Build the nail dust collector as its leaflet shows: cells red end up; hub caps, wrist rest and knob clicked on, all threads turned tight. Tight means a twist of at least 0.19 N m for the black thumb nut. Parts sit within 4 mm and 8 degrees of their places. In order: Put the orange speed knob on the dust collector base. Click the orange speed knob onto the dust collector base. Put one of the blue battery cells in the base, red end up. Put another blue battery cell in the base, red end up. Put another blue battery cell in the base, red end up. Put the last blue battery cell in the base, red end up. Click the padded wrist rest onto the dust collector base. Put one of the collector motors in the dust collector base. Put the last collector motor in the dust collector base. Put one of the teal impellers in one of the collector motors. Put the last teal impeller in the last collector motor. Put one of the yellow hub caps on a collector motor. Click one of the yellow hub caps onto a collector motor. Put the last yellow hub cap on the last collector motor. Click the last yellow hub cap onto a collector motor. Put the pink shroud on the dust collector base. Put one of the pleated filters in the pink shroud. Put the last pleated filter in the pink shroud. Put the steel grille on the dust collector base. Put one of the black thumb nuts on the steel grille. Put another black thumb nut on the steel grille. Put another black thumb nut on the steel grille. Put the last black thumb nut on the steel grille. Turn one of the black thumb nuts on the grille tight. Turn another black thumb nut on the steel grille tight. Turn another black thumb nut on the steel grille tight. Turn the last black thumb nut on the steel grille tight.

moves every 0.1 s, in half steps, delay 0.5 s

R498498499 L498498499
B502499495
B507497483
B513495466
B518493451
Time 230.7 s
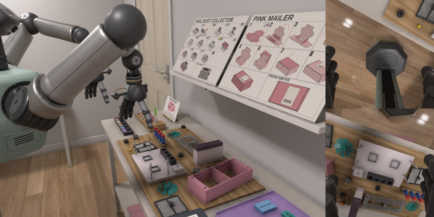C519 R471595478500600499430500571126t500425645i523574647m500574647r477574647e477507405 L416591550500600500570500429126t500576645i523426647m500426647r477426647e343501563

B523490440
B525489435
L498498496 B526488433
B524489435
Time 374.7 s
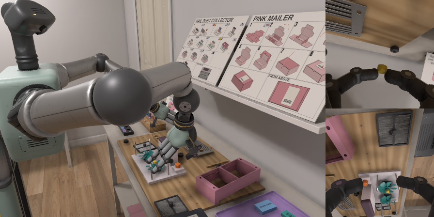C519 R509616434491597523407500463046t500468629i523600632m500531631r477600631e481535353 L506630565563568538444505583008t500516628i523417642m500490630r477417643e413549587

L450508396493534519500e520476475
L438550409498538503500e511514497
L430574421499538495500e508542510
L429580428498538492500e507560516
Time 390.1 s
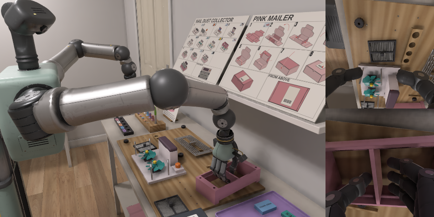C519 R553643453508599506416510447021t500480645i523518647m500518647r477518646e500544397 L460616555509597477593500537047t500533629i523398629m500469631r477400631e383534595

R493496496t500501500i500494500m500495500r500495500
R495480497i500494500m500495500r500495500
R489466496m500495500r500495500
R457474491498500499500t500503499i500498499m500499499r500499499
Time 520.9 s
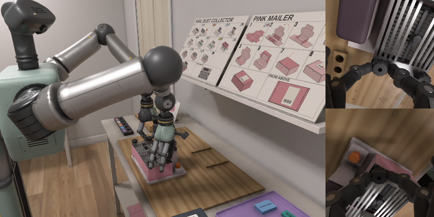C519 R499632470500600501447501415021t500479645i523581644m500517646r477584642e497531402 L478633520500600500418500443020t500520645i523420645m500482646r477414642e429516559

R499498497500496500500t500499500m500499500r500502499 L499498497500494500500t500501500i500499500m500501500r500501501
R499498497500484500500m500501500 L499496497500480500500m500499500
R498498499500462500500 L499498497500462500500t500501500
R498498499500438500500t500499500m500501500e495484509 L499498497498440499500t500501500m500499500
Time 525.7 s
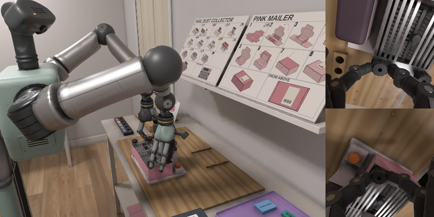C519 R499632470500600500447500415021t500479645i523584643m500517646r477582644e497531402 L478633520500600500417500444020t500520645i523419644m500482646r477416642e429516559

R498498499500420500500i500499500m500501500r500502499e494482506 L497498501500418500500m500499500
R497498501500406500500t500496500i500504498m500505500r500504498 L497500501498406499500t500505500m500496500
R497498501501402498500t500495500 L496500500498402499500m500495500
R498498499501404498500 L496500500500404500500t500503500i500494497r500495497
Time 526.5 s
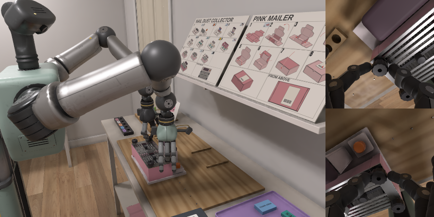C519 R499632470500600500515500401028t500475645i523585642m500521647r477584643e496527403 L478632520500600500475500403028t500524645i523418643m500478647r477416642e429522564

R497498501500402500500i500506495r500508494e491480515 L497500498500402500500e502518508
R498498499500426500500i500504496 L498498499500426500500i500496496r500497497
R498498499500464500500i500504496 L498498499500464500500r500499499
R498498499 Li500497497
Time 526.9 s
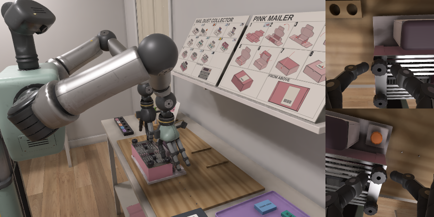C519 R499632470500600500576500435033t500473645i523591638m500524647r477593637e494523405 L478632520500600500545500411033t500526645i523407637m500475647r477405636e430526566

Li500498498r500497497
hold
Rt500504500m500496500 L497498501t500496500i500496497m500504500r500497498
Rt500506500m500495500 Lt500495500m500506500
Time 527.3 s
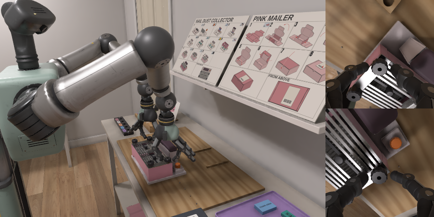C519 R499632470500600500600500490033t500473645i523599632m500524647r477602630e492519406 L478632520500600500588500452033t500526645i523400632m500475647r477399630e430528567

Rm500495500 Lt500495500
Rt500506500m500495500 Lt500495500m500506500
R498500499501502498500t500501500m500495500 L498498499501502498500t500498500m500506500
R498498499501504498500m500495500 L498498499501504498500t500498499m500504498
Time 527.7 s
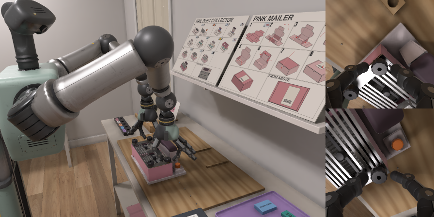C519 R499632470500600500600500492032t500474645i523602629m500524647r477602630e492519407 L478632520500600500588500453032t500526645i523402633m500476647r477400631e430528567

R498498499500510500500t500505498i500500501m500495498 L498498499500510500500t500494498i500503502m500510496r500503503
R498500499500520500500t500510497i500496503m500489496r500497502 L498500499500520500500t500490496i500506505m500515493r500506505
R498500499500538500500t500513495i500494505m500484493r500493506 L498498499500538500500t500489496i500506505m500516494
R498498499500562500500t500512496i500494505 L498498499500562500500t500493497i500506505m500511496r500506505
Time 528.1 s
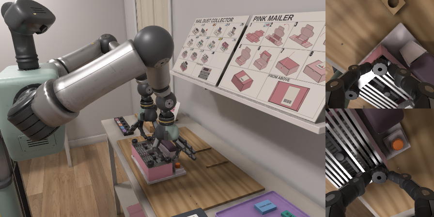C519 R499632470500600500600500491023t500478646i523602629m500519647r477602630e492520406 L478632520500600500588500453023t500521645i523397629m500481647r477398629e430528567

R498498499500584500500t500512496i500494505m500484494r500494505 L500498500500584500500t500496499i500506505m500506498r500506505
R498498499500596500500i500494505r500494505 L500498500500598500500i500507505m500507498r500507505e501480487
R498498499499604502500i500493505r500493505 L500498500500604500500t500494498i500507504m500509497
R498498499499608502500i500493504e508518498 L500496500500608500500t500493498i500506504m500512496r500504503
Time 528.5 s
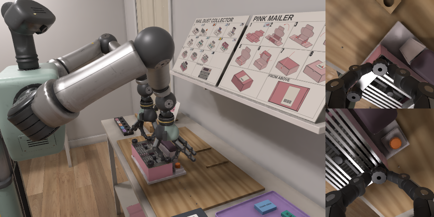C519 R499632470500600500597500475020t500479645i523599632m500517647r477599632e493521406 L478632520500600500579500439021t500521645i523402633m500482646r477402633e430528567

R498498499500606500500i500493504 L500498500500606500500t500492497i500507504m500513495r500505503
R498498499500608500500i500493504 L500498500501608498500t500491497i500507504m500515495r500506503
R498498499500608500500i500493504 L499496497501608498500t500490496m500516494r500503502e501476479
R498498499500608500500i500493504 L501496498500608500500i500505502r500503502
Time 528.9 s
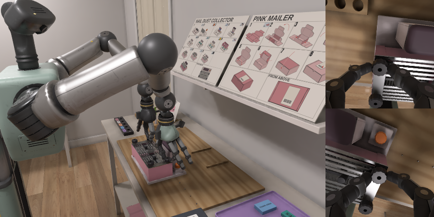C519 R499632470500600500558500418020t500479645i523593637m500517646r477592638e495525404 L478632520500600500521500402022t500521645i523409639m500481646r477409639e430524565

R498498499500584500500e504512498 L499498497500582500500i500504502r500504502
R498498499500542500500i500496502 L498498499500542500500t500490497i500504502r500502501
R498498499500510500500 L498496499
Lr500501500
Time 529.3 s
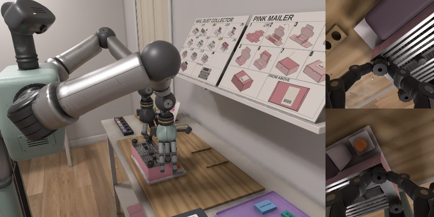C519 R499632470500600500482500402020t500480645i523584642m500517646r477587642e497529403 L478633520500600500445500417021t500521645i523417643m500482646r477415642e429519561

R499498497
Rt500506498m500492497r500501499 L499498497500498500500t500495498m500508497r500501500
R499498497500496500500t500500499i500501500m500499500r500501500 L499496497500496500500t500500499m500501500r500499500
R499498497500482500500t500499500m500501500 L499496497500482500500t500501500i500499500m500499500
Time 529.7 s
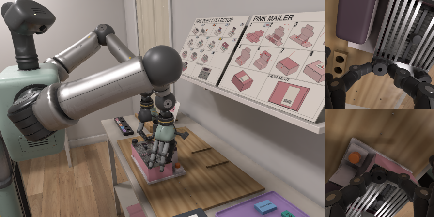C519 R499632470500600500446500416020t500480645i523579645m500517646r477587642e497531402 L478633520500600500418500443021t500521645i523421645m500482646r477417643e429517560

R498498499501462498500 L499498497500462500500r500499500
R498498499501438498500t500499500i500499500m500501500 L498498499500436500500t500501500m500499500
R498498499500412500500t500499500i500501499m500501500 L497500501500410500500
R497498501500398500500t500495500i500502498m500505500e493478512 L496500500500396500500t500504500m500496500e503520514
R497498501501394498500t500495500i500513493r500508494 L496500500500390500500m500496499
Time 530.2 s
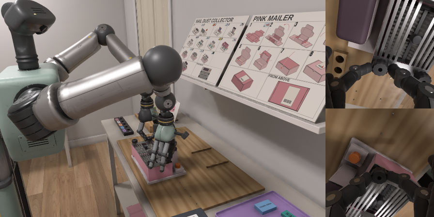C519 R499632470500600500449500414022t500479645i523579645m500518647r477586642e497531402 L478632520500600500420500441023t500522645i523422645m500482647r477417643e429517560

R498498499501392498500t500496500i500514492r500511492 L496498500500388500500t500502500
R498498499500394500500t500499500i500513492r500511492 L498498499501392498500t500501500i500490494r500491494
R500498500500394500500i500511492r500509493 L498498499501392498500i500484490m500498500r500489493e503520511
R499498502501394498500i500510492r500506495 L498500499498390499500i500483489m500499501r500489492
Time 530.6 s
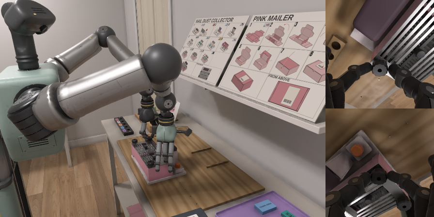C519 R499632470500600500499500400025t500477645i523579645m500520647r477587641e496527403 L478632520500600500461500408025t500523645i523421645m500480647r477417643e429521563

R498498499501394498500e489478514 L498500499498388499500i500487491r500489492
R498498499501394498500 L496498500500390500500t500501500i500490493r500491492
R498498499500416500500i500502498 L497498498500414500500r500493494
R498498499500460500500r500501499 L498500499500458500500i500496497r500496496
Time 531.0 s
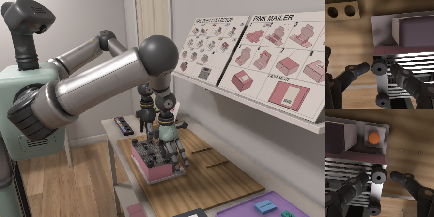C519 R499632470500600500571500430034t500473645i523593637m500524647r477597634e494523405 L478632520500600500541500409031t500525645i523417643m500476646r477413641e430526566

hold
L498498499i500498498
hold
Rt500504500m500496500 Lt500497500m500504500
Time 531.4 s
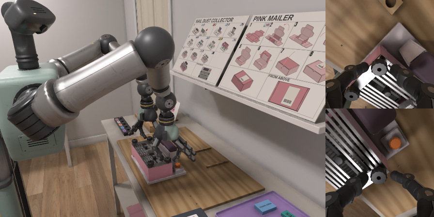C519 R499632470500600500600500500033t500473645i523602630m500524647r477602630e492519407 L478632520500600500595500467033t500526645i523400631m500475647r477401632e430530568

Rt500506500m500494500 Lt500495500m500506500
hold
Rt500506500m500494500 L498498499500502500500t500496500m500506500
R498500499500502500500t500501500m500494500 Lt500496500m500506500
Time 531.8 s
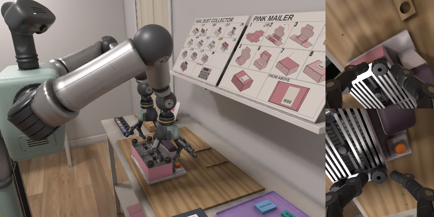C519 R500632470500600500600500510033t500473645i523602629m500524647r477602629e492519407 L478632520500600500597500477033t500526645i523398630m500476647r477398629e430531568

R498500499500504500500t500502499m500498499 L498498499500504500500t500496500m500501499
R498498499500510500500t500514495i500497502m500479491r500497502 L498498499500510500500t500494498i500501501m500511496r500500501e501494494
R498498499500520500500t500528487i500494505m500462477r500494505 L498500499500520500500t500481492i500505504m500531484r500502502e501492494
R498498499500538500500t500536480i500494505m500452465r500494505 L498498499500538500500t500470484i500506505m500546470r500506505
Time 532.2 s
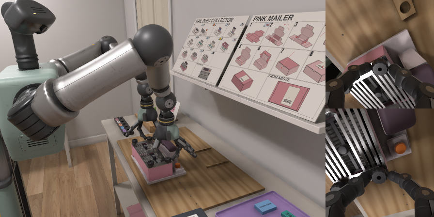C519 R499632470500600500600500510024t500478645i523602629m500519647r477602629e492519407 L478632520500600500597500477024t500522645i523397629m500481647r477398629e430531568

R498498499500562500500i500494505r500494505 L498498499500562500500t500467481i500506505m500548465r500506505
R498498499500576500500i500494505r500494505 L498498499500576500500t500467481i500506505m500548465r500506505
R498496499500582500500i500493505r500493505e505512499 L498496499500582500500i500506505m500548466r500506505
R498496499500564500500i500493504r500493504 L498496499500564500500t500468482i500507505r500507505
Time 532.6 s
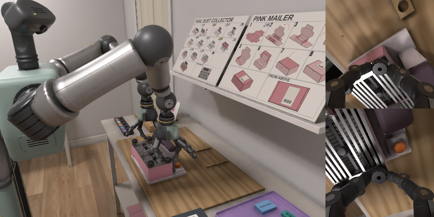C519 R499632470500600500600500501019t500480645i523600631m500516646r477600631e492519407 L478632520500600500595500469020t500520645i523398630m500482647r477398629e430529568

R498496499500532500500i500493504r500493504 L498496499501532498500i500507505r500507505
Ri500493504r500493504 Lr500507504
Ri500493504r500493504 Li500505503r500507504
Ri500493504r500493504 Li500503502r500507504
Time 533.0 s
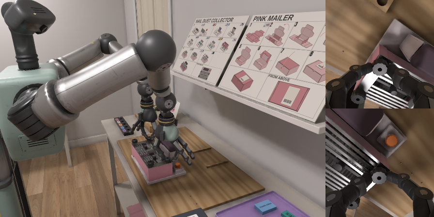C519 R499633470500600500587500451018t500481644i523593637m500516646r477593637e494522405 L478633520500600500567500425018t500519644i523405636m500483646r477405635e430527566

Ri500493503r500494503 Lr500507504
Li500502501r500506503
Li500501500
hold
